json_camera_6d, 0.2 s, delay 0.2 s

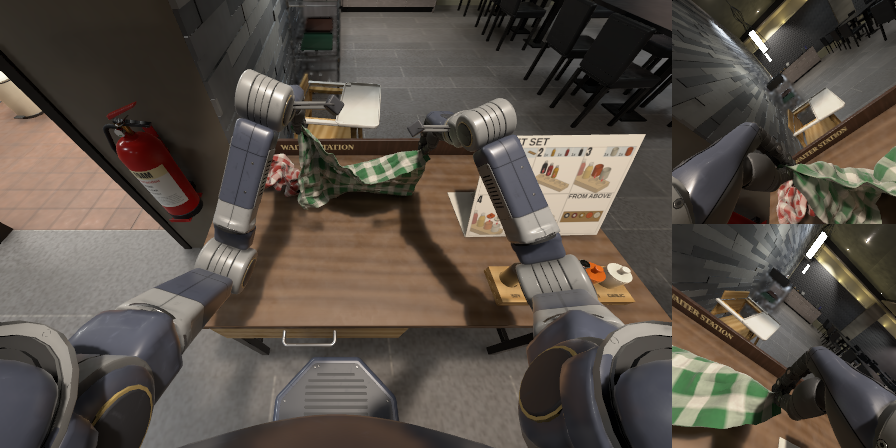R 234 -204 638, 0 33 94, 0 -94 33, 0, tips 14 38 124, 24 47 124, 6 49 125, -10 43 56, -22 42 51. L -90 -236 583, -1 25 97, 0 97 -25, 0, tips 13 -39 125, 24 -47 125, 6 -50 126, -10 -43 56, -22 -42 51. Base. Head 0 54. Camera 1451, 0 -58 -81
{"right": {"position": [0.234, -0.204, 0.638], "rotation": [-1.000, 0.001, 0.001, -0.001, -0.944, 0.331], "gripper": 0.000, "thumb": [0.014, 0.038, 0.124], "index": [0.024, 0.047, 0.124], "middle": [0.006, 0.049, 0.125], "ring": [-0.010, 0.043, 0.056], "little": [-0.022, 0.042, 0.051]}, "left": {"position": [-0.090, -0.236, 0.583], "rotation": [1.000, 0.003, 0.006, -0.001, 0.967, -0.255], "gripper": 0.000, "thumb": [0.013, -0.039, 0.125], "index": [0.024, -0.047, 0.125], "middle": [0.006, -0.050, 0.126], "ring": [-0.010, -0.043, 0.056], "little": [-0.022, -0.042, 0.051]}, "base": [0.000, 0.000, 0.000], "head": [0.000, 0.949]}

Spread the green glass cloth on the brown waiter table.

{"right": {"position": [0.234, -0.221, 0.592], "rotation": [-1.000, 0.000, 0.000, 0.000, -0.961, 0.276], "gripper": 0.000, "thumb": [0.021, 0.080, 0.100], "index": [0.016, 0.026, 0.113], "middle": [0.004, 0.030, 0.112], "ring": [-0.010, 0.042, 0.056], "little": [-0.021, 0.041, 0.052]}, "left": {"position": [-0.099, -0.239, 0.565], "rotation": [1.000, 0.003, 0.007, -0.002, 0.972, -0.236], "gripper": 0.000, "thumb": [0.020, -0.078, 0.105], "index": [0.018, -0.031, 0.116], "middle": [0.005, -0.033, 0.115], "ring": [-0.010, -0.044, 0.056], "little": [-0.021, -0.041, 0.052]}, "base": [0.000, 0.000, 0.000], "head": [0.000, 0.949]}
